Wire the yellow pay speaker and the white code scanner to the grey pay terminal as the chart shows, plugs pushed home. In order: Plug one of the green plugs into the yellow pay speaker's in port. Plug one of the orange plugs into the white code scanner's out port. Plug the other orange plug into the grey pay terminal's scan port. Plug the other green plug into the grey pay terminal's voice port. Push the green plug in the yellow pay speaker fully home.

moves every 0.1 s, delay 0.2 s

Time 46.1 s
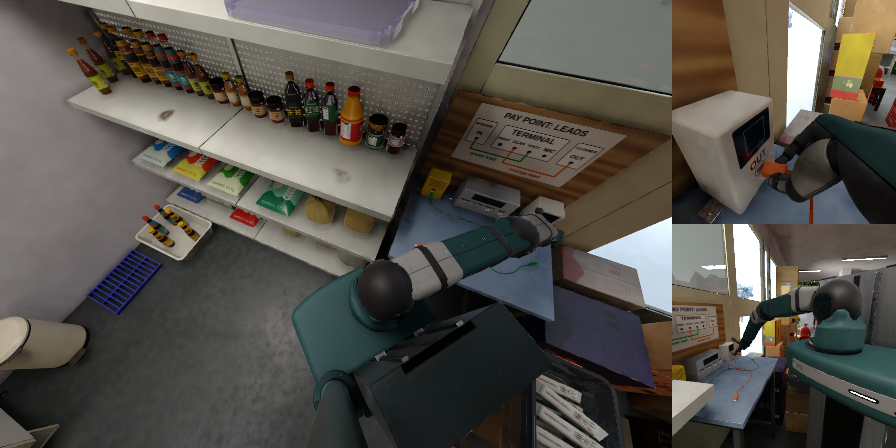C559 R716706363522576561595497468004t514534623i515562626m507545562e608619311

R495500505t503506498i502491497
R496500504500499500500t502505499i501492498m500500501
Rt501504499
R499501503i501493498m500499502
hold
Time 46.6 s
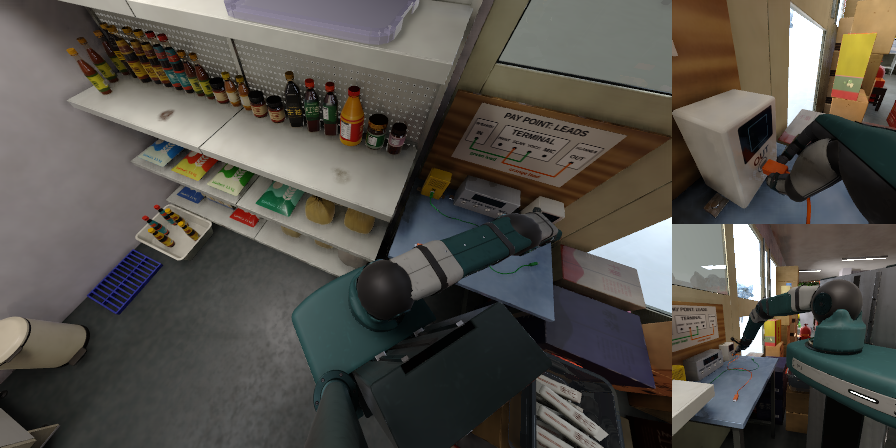C559 R714706364522576561595497469005t516534624i515563626m507545563e608617312

R499501503i501491498m499499502
R500501504t502514496i503483495m499500502
R500501506t503524490i505473489
R500501508500499500500t503530487i506468485m500501500
R501501510m500501498
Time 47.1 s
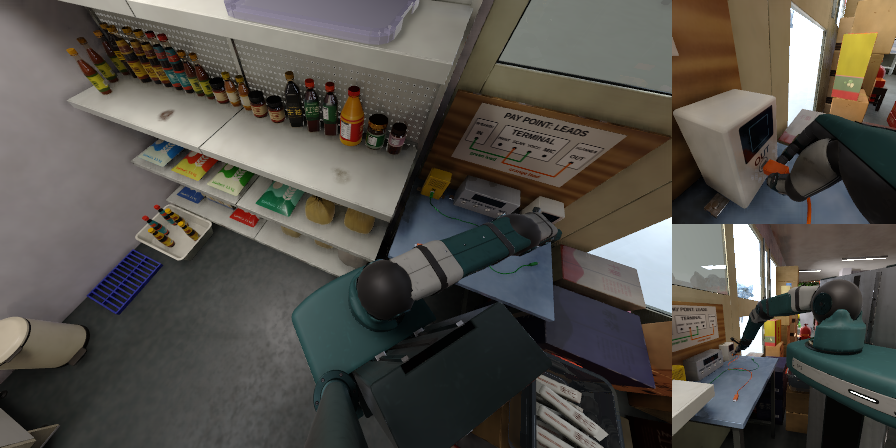C559 R714706365522576561595497469004t515534624i515562626m506544565e608618312

R501501511t504528487
R501501512
R500501512500499499500m500500499
hold
hold
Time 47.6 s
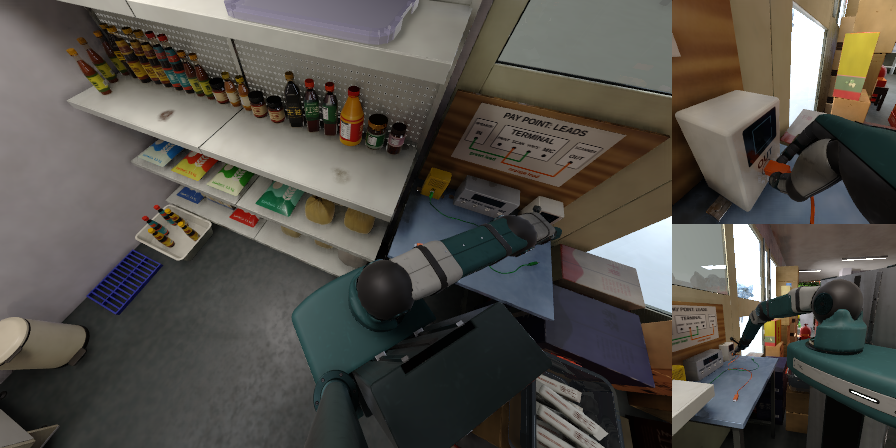C559 R715706366522576561595497470003t514536623i515562626m506545563e608620313

R500500505t504523490i505472488
R501500501500500500500t502510497i502487497
R500500500t499500500i500501500
R498499500500500500500t499498500i499503500
R497495497t500496500i500505500
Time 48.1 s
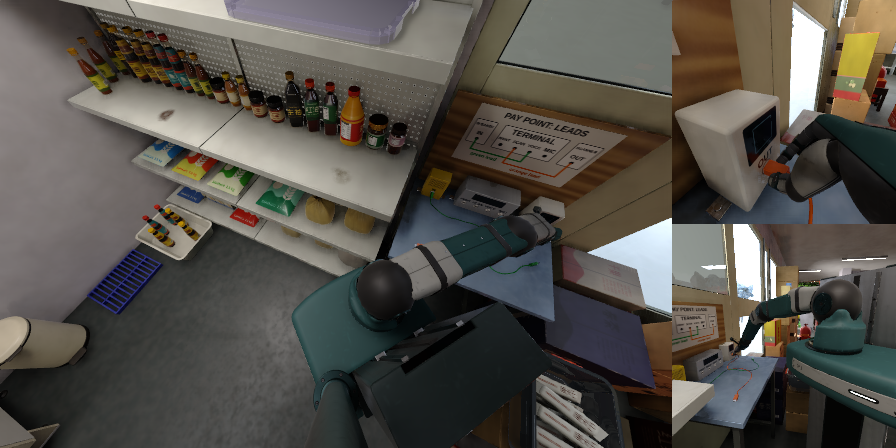C559 R715706365522576561595497469005t514534624i515563626m506545563e608620312

R496490493500501500500t500490500i500508499m500499504
R494483488t501491500i500506499
R494479487500501500500t501494501i500503500m500499508
R496485492i500499500m500499507
R498495499m500500506
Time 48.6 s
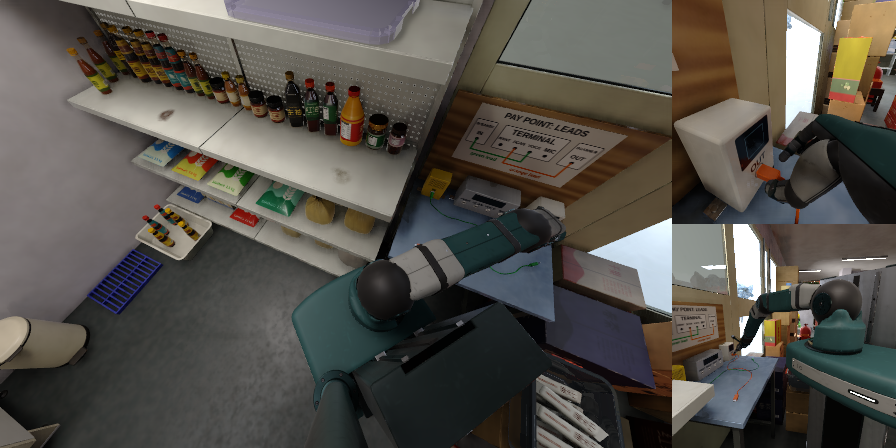C559 R713699360523576561595497468018t514524624i515572625m506544568e608608310

R499500502m500500502
Rm500501502
R497499500499499500500i500499500
R485499498496496499500m500500501
R470498497492493499500
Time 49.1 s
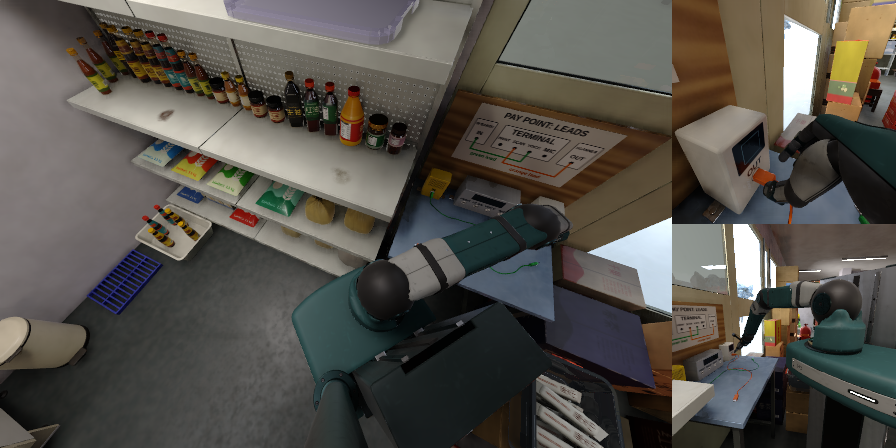C559 R712698360523576561595497468019t514524625i515570625m506544574e608605310

R458497497490490498500
R452497497488488498500
R449497496487487498500
R448497497487486498500
R447498498487486498500
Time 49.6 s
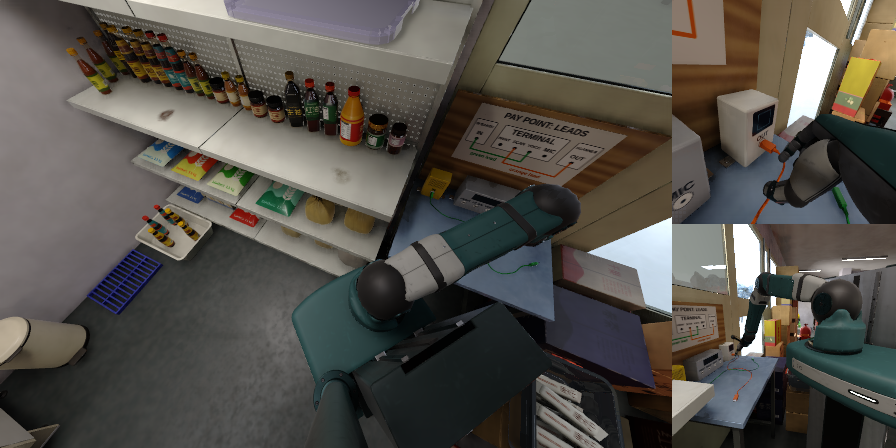C559 R690697357517586548598488487018t514524625i515570625m506543574e603587311

R447498498487486498500
R448499498487485498500
R448501498487485498500
R447502497487484498500
R446503498487483497500
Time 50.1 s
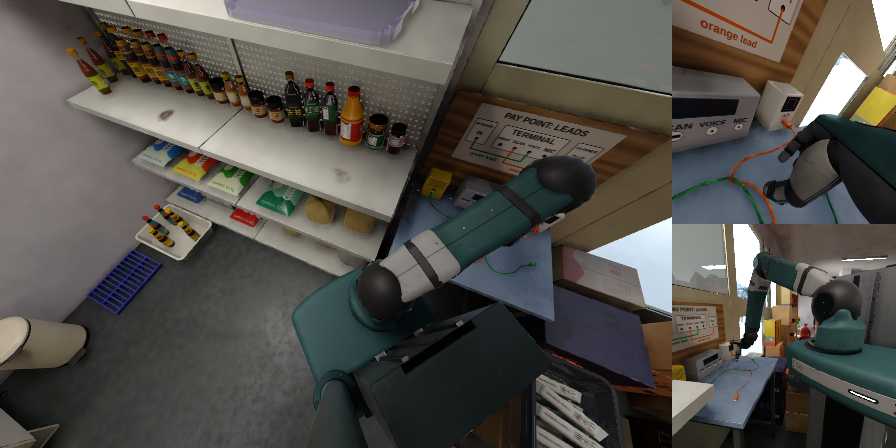C559 R662696355511595530597484517018t514524625i515570625m506543574e595573313

R447504498488483497500
R447505498488483497500
R447506498488482497500
R447508497488482497500
R448509497489481496500
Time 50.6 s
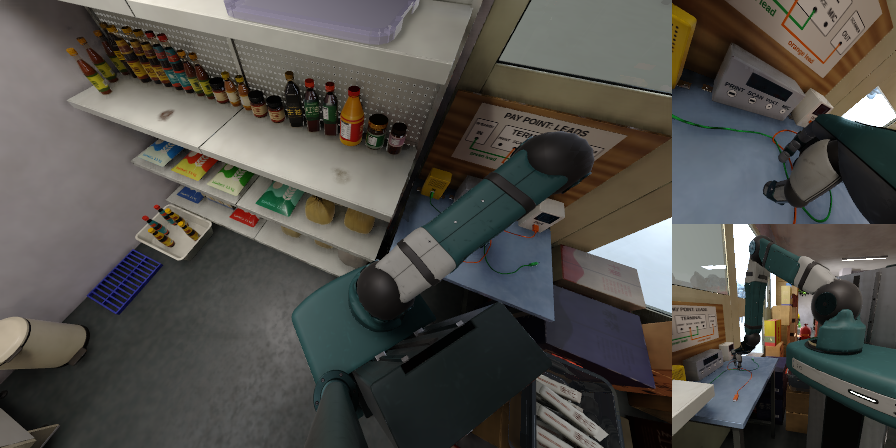C559 R633699352511599511585485550018t514524625i515570625m506543574e588565317

R447509497489481496500
R447510497489480496500
R447510497490479496500
R447511497490478495500
R449510497491478495500
